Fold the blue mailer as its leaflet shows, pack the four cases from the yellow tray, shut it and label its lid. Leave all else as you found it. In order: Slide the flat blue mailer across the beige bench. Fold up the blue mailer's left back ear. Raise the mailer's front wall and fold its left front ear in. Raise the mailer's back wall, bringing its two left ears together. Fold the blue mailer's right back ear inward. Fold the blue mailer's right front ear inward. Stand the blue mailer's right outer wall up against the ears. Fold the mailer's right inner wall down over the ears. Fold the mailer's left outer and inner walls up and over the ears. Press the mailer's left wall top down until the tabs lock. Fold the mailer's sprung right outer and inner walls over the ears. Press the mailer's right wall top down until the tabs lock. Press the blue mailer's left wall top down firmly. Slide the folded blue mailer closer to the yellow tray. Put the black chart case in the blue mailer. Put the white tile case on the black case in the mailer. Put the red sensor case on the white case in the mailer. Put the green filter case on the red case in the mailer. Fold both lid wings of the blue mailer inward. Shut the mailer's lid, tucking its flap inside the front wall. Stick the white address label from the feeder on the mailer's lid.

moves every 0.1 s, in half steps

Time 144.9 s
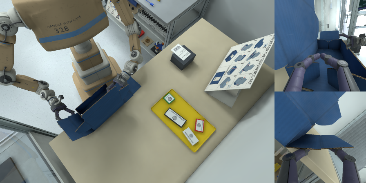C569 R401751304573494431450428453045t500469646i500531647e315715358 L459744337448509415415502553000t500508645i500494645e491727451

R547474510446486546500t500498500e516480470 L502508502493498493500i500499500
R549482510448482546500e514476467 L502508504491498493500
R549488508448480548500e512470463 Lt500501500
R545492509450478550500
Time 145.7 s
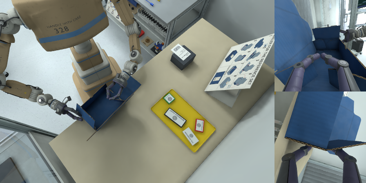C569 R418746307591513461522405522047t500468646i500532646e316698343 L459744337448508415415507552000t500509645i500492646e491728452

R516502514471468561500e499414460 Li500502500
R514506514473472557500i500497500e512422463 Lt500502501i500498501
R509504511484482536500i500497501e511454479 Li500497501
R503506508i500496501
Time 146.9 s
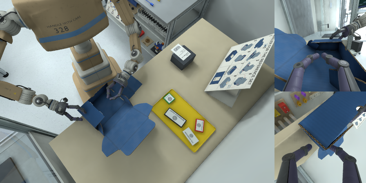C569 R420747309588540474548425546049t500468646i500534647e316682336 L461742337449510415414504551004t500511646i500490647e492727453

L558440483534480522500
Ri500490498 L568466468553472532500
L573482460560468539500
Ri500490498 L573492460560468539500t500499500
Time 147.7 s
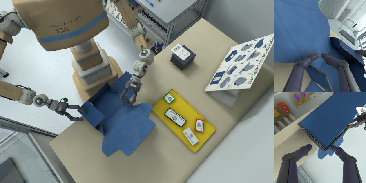C569 R420747309588540474548425546047t500468646i500533647e316682336 L483743326464543417413451512003t500510646i500490647e498718438

Ri500488498 L479488526487508492500
L479488526485508492500
L479490524485510492500i500501500
Ri500488498 L479494522485510494500
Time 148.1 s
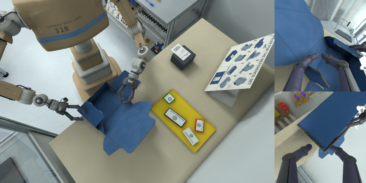C569 R420747310588540474548425546047t500468646i500532647e316682336 L479741331461537416412459522004t500510646i500489647e497722444

L486496514e502506514
Ri500487498
L500498502
Li500502499
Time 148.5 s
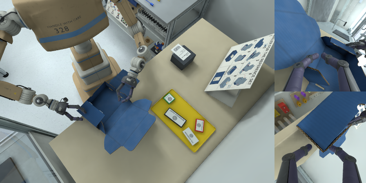C569 R420747310588540474548425546047t500468646i500532646e316682336 L477740333460534415412461526004t500510646i500489647e497723446

L500496502498498502500
R500508502506502497500 L500486502493488507500
R500508504513502493500 L500476504490478513500
R502508504515502492500i500487498 L497476506488474517500
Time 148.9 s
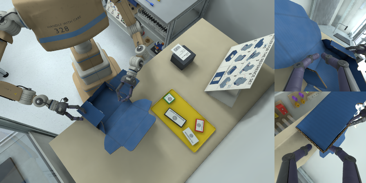C569 R420747310589538476545422543046t500468646i500531647e316683337 L477738333465529411412457520003t500510646i500491646e493726450

R502510504515502490500 L497484508488476517500i500499500
R502510504515500490500 L495496509493484509500
R502510504515500490500 L493506507
R500506504511502495500 L493506505
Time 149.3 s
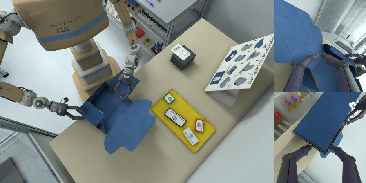C569 R421748310592533480538414534045t500468646i500531647e316686338 L476737334475522406413452512003t500510646i500490646e486730455

R500500504 L495504505498500500500
R500496502 L495502507i500500501
R500494502 L493502509498502500500
R500494502i500490498 L491502509498502498500
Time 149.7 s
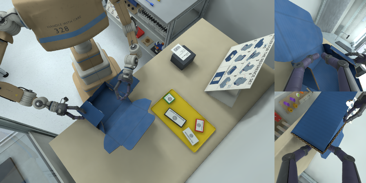C569 R421747311592533480538413532043t500468646i500528647e316686338 L475737335474520406413452513003t500510646i500490647e485731456

R500494502i500492498 L489500511
R498494502i500493499 L486502512498500498500
R498494502i500494499 L486502512496500498500
Ri500495499 L486502512496502496500i500499500
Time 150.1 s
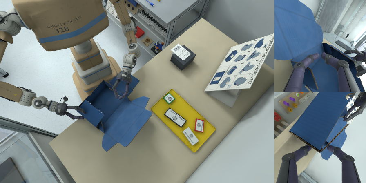C569 R421746310592533480538413532042t500468646i500527646e315685338 L473737336475520405412455514003t500510646i500491647e484732458

Ri500497499 L484504512
L491504511498502498500
Ri500498499 Li500498500
Ri500499499
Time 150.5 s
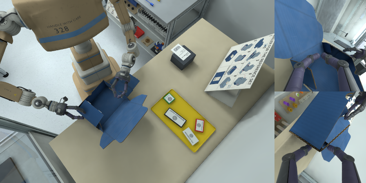C569 R421745310592533480538413532042t500468646i500527646e315685338 L471737338474519405411458516002t500510646i500491646e483732459

L500502502
Ri500499499 Li500497501
Ri500499500
Ri500499500 Li500496501
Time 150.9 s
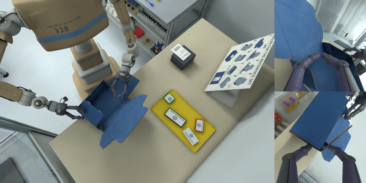C569 R421746310592533480538413532044t500468646i500529646e315685338 L471737338474519405411458516002t500510646i500491646e483732459

Ri500499500 L495502505
Ri500499500 L486504512498500498500
L480508520495500495500
Ri500499500 L477512521495502493500
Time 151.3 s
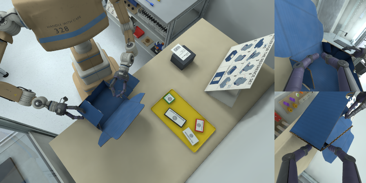C569 R420746310592533480538413532045t500468646i500530646e315685338 L468737340475518405410460516004t500510646i500490647e481733462

L478514520495502493500
Ri500499500 L478516520495502493500
L480518520495502493500
Ri500499500 L482518518495502493500i500497501
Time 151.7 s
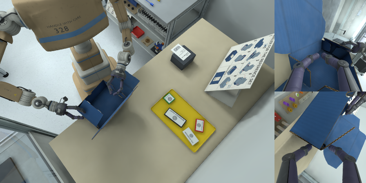C569 R420746310592533480538413532046t500468646i500531647e315685338 L464740343475516405408467519003t500510646i500491646e477734466

R502498502i500499500 L484518516496502496500
L486516514496502498500
Ri500498500 L491514511496502498500
hold
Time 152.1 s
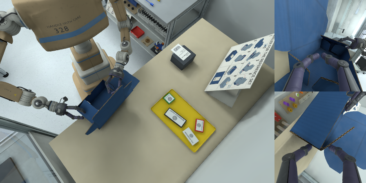C569 R420746310592533480538413531046t500468646i500531647e315685338 L461742346474514404407471521003t500510646i500491646e475735469

L500506504
hold
L500506504502500502500i500496501
hold
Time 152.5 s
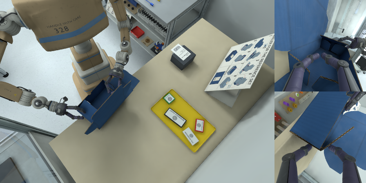C569 R420745310592533480538413531046t500468646i500531647e315685338 L460742346474514404406472521003t500510646i500491646e475735469

hold
L502504502
hold
Lt500507500i500488501
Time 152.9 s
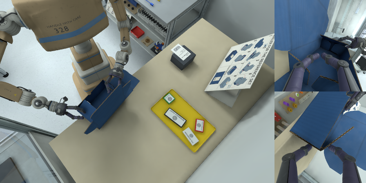C569 R420745310592533480538413531046t500468646i500531647e315685338 L460742346475515404406471521003t500510646i500491646e475735469

L500504502498502496500t500514500i500479501
L498506504495502489500t500513500i500477500
L496506504495502487500i500482499
L496506504497504488500i500488499
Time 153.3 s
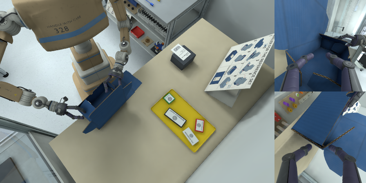C569 R421746311592533480538413532047t500468646i500532647e315685338 L459743346475514404405479522035t500524646i500472646e475735470

Ri500497499 L498506504495504487500
L498506504495502489500i500497500
L498506504497502490500i500501501
Ri500496499 L496506504497504490500i500504501
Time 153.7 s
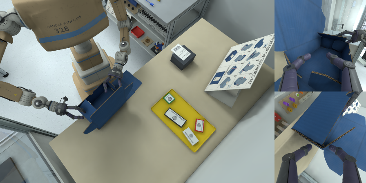C569 R421746310592533480538413532047t500468646i500532647e315685338 L459744346475514404404487523042t500525646i500466646e475735470

L496504504495504487500i500505501
L498502504495502489500i500507500
Li500507500
Ri500495500
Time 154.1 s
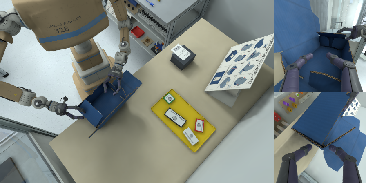C569 R421745310592533480538413532047t500468646i500532646e315685338 L458745347474514404403496525035t500525646i500473647e476735470

hold
L500500504
Lt500495500i500506500
Ri500495499 L502500502498500498500
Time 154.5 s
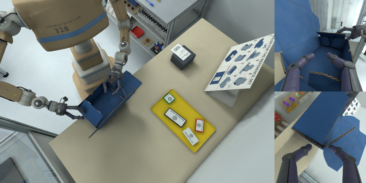C569 R421745310592533480538413532047t500468646i500532647e315685338 L458745347474515404403496525032t500524646i500476647e476735470

Lt500495500i500506500
Ri500494499 L504502502t500495500i500506500
R502500502498498502500 L506502501t500495500i500506500
R502500504496494504500 Lt500495500i500506500
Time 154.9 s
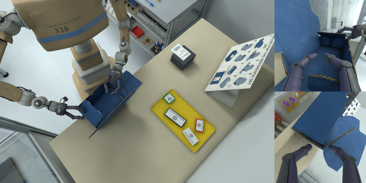C569 R421745310592533480538413532047t500468646i500532647e315685338 L459745347475515404403496525016t500517646i500484647e476734470

R501502506491488507500 L504502502t500494500i500506500
R501504506486484512500 L504502502t500498499i500503499
R501506506484482514500 L506502503t500491497i500513495
R501508508482480514500i500493499 L506502501t500485493i500522489
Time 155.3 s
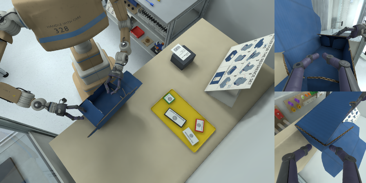C569 R421746311592537487539419544048t500468646i500533647e316683336 L459745346474515404403496525003t500512645i500491646e477734470

R501510510484480514500 L506502501498502498500t500484493i500522488
R501508508491488511500i500490498 Lt500503502i500494503
R501508508 Lt500504503i500493503
Ri500489498 Lt500504502
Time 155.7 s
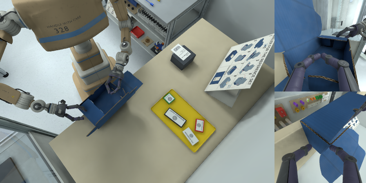C569 R421746311591541491539425552049t500468646i500534647e318680335 L460745346474515405403497526001t500510646i500493646e478734470

hold
Ri500488498
R501506508498498504500 Lt500499500
Ri500488498
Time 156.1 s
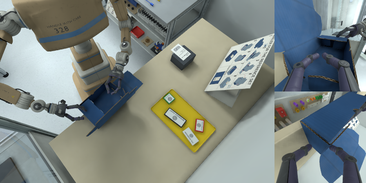C569 R421746311591542492539425553048t500468646i500533646e318680335 L460745346474515405403497526006t500513647i500490647e478734470

Ri500488498 L508490501t500498500
Ri500488498 L518470498
Ri500487498 L538458488499500510500
L563468477507504529500e557482464
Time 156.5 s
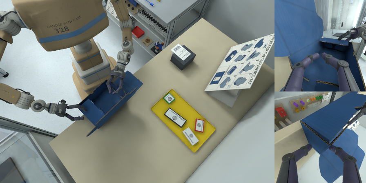C569 R421746312591542492539425553047t500468646i500532646e318680335 L463741346474515405403496526004t500511647i500490647e481734468

L563486475510506533500
L533506490506504519500
R498506504 L506516503
Ri500487498 L493512505
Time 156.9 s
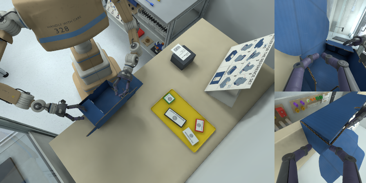C569 R421746312591542492539425553047t500468646i500532646e318680335 L472741342469514406407478528004t500511647i500490647e488731463

L490506503
Ri500487498 L484508502
L479510504i500501500
Ri500487498 L478510501
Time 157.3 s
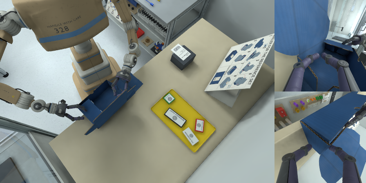C569 R421746312591542492539425553046t500468646i500532647e318680335 L469742342469514406406479528003t500511647i500490646e486732463

L482510500
Ri500487498 Li500499500
hold
hold
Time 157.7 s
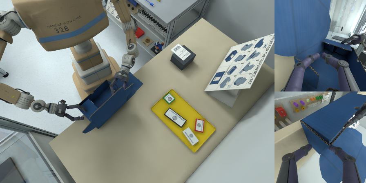C569 R421746311591542492539425553046t500468646i500531647e318680335 L467742341469514406406479528002t500511647i500491646e484732463

Ri500487498
Li500498501
R501508506500500504500t500503500i500491499 Li500497501
R509510513497498522500t500505500i500497500
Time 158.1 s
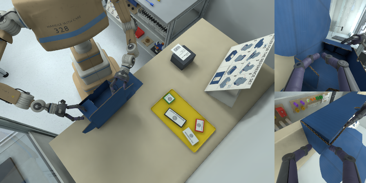C569 R421746311591542492539425553045t500469646i500531647e318680335 L467742341469514406406479528003t500511647i500491646e484732463

R518512520493494541500t500505500i500499500e539448476
R518514520490488553500t500504499i500490498
R511516511487482557500t500503499i500485498
R507518507489480555500
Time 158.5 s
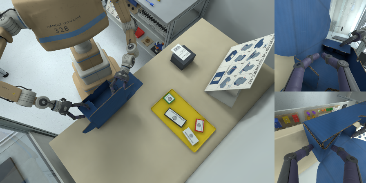C569 R424748314573568495556444562046t500474645i500537646e328668330 L467742341469514406406479528003t500511647i500491647e484732463

R505524507493482556500
R508522503496484554500i500489499 Li500497501
R504520502496488554500t500503499i500492499
R502524502496492548500 Li500496501
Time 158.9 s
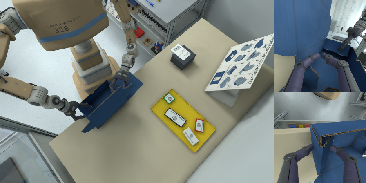C569 R424751314544590500564469571043t500474645i500535646e349659329 L467742342469514406406479528003t500511647i500491646e484732463

R500526500493496539500t500502499i500488499
R496528500488498531500 Li500496501
R494530501485500524500
R492528499488500517500 L498504500
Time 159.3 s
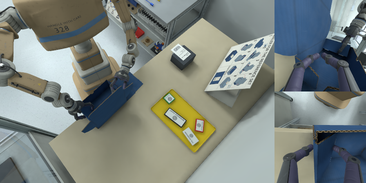C569 R425754314526597495567486573052t500474644i500542645e362656332 L467742342469514406406479528003t500511647i500491646e484732463

R490526499 Li500495501
hold
hold
R492506501502502500500 L498506502500502500500t500509500i500486501
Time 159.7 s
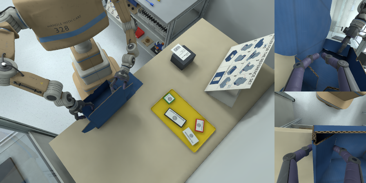C569 R425754315525597495567487573052t500473645i500542645e363656333 L467742342469514406406479528004t500511647i500490646e484732463

R494490503511502493500 L495506505498506498500t500512499i500481500
R496480504522500482500 L495506507496508496500i500479500
R496472502529500473500 L497510510495510495500i500481501
R495472495534500468500 L497512512493514495500i500484501
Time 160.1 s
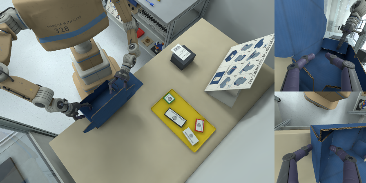C569 R425750315537592510564467569045t500471645i500533647e354658330 L466742343465512407407484533028t500522646i500477646e487732464

R493474493532498468500t500506499 L499514512493516493500
R493480493530500471500t500505500 L501514512493516493500
R495484495525500477500 L501514512493516493500i500495501
R498490498514500488500t500505499i500493499 L501512508494512497500i500498501
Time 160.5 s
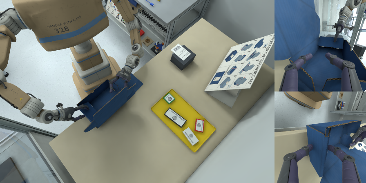C569 R424746314554579529555440559039t500472646i500528646e346664329 L466743345456510411410494544036t500522646i500470646e491730463

Li500500501
R500496502500500498500t500504499i500495499 Lt500498500i500501500
Rt500503500i500497500 Lt500486495i500520494
Rt500502500 Lt500476490i500535485
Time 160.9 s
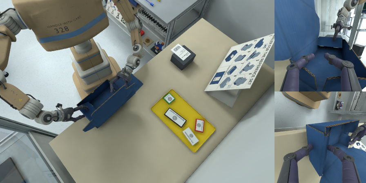C569 R424746314556577530553438558038t500472646i500527646e345665329 L466743345454509412411495546015t500514643i500482644e492729462

Ri500498500 Lt500476488i500537481
R502498504 Lt500489494i500523489
Rt500502500i500499500 Lt500499500i500510498
Lt500504503i500502502
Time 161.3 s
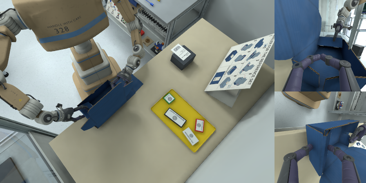C569 R424746314556577530553438558039t500471647i500527647e345665329 L466744345453509412412494546000t500507641i500495640e493729462

Lt500506503i500497503
Rt500502499i500500499 Lt500507503i500494503
Lt500507502i500492503
Lt500506502i500492503
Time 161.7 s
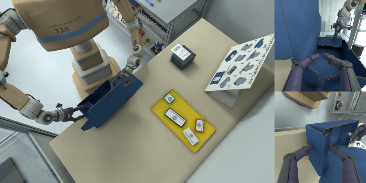C569 R424746314556577530553438558041t500470646i500528646e345665329 L466744345453509412412494546009t500515644i500489643e492729462

Ri500499500 Lt500505501i500492502
Lt500504501i500493502
hold
Lt500502501i500495502
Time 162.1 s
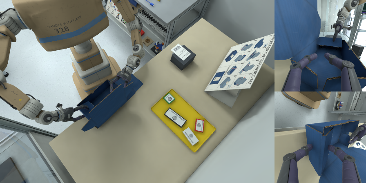C569 R424746314556577531553438558041t500470646i500529646e345665329 L466743345453509412412494546018t500520645i500484645e492729462

hold
Lt500489499i500502499
L506506499500500498500t500480495i500515494
L510508497498500496500t500473489i500528486
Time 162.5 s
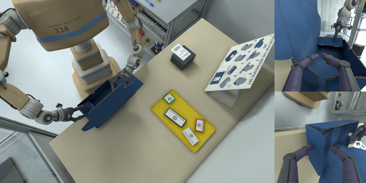C569 R424746314556577531553438558041t500470646i500529646e345665329 L467744345454509412411496546000t500506643i500492642e493729462

L510508497496500496500t500475486i500531481
L506506499496500496500t500479488i500527484
L506508499496498496500
L506508499496498496500i500526484
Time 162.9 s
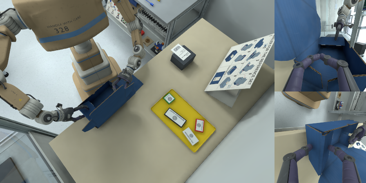C569 R424746314556577531553438558041t500470646i500529646e345665329 L468744344454509411411501546000t500504643i500494642e493729461

L506510501496500496500
L506510501496500496500t500481489i500525485
Lt500483490i500523487
Lt500484491i500521488
Li500520489
Lt500485492i500519489
Lt500486492i500518490
Lt500486493i500517491
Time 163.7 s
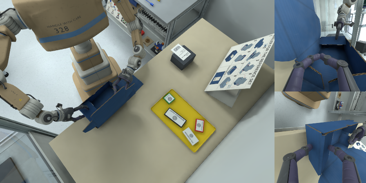C569 R424746314556577531553438558041t500471646i500529646e346665329 L469744344455508411411505545000t500505643i500494642e494728461

R500498502498500500500t500506499i500495500 Lt500487493
R500502504490506497500t500509498i500493499 L497508506i500516492
R501506508483512494500i500493499 L493508507t500488494i500515492
R501508510475516491500 Li500515493
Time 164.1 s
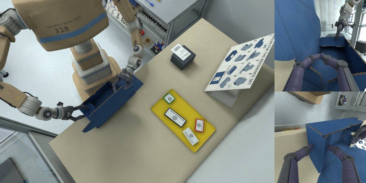C569 R424747314560578520555442560036t500474646i500527646e340666329 L468744344455508411411505545000t500505644i500494643e493729462

R501510512471520489500 Lt500489494i500514493
R503510512471520487500 L497508506t500490495
R505510513475514493500 Lt500491495i500513494
R507514511484500516500 Lt500492496i500512495
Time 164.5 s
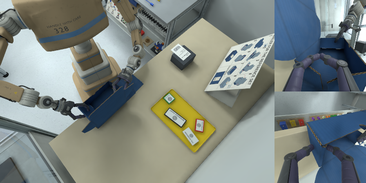C569 R424749314566575497559450564032t500476645i500524646e330669330 L468744344455508411411505546000t500505644i500494643e493729462

R509518509491490539500 Li500511495
R511518505498486548500t500505499i500495499 Lt500493496i500510495
R508516503500488548500t500505499i500494499 Lt500493497i500509496
R506516503497492542500t500506499i500493499 Lt500494497i500508496
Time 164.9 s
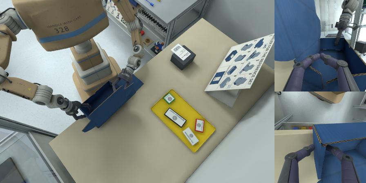C569 R425753315540591499565472570028t500478644i500522645e349662329 L468744344455508411411504546000t500505644i500494643e493729462

R504516504494496534500i500493498 Li500508497
R502514504491498523500t500504500i500496499 Lt500494497i500507497
R502514504490500517500t500501500i500499500
R500508504493500509500t500500501i500502501 Lt500495497i500506497
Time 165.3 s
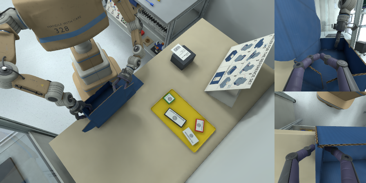C569 R425757315522597493568490573024t500479645i500519645e362661332 L468744344455508411411504546000t500506644i500493644e493729462

Rt500499500i500503501 Lt500495498
Rt500499501i500503501 Li500506498
hold
Rt500499501i500501501
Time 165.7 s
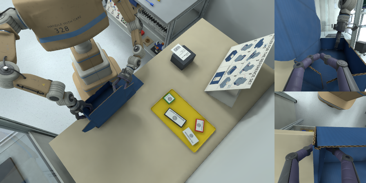C569 R425757315521597492568491573030t500477646i500523646e364661332 L468744344455508411411504546000t500506644i500493644e493729462

Lt500496498
Rt500502499i500498500 Lt500497498i500504498
R496498502504500496500t500506498i500491497 Lt500498499i500502499
R494496499509502493500t500510496i500484494 Lt500499499i500501499
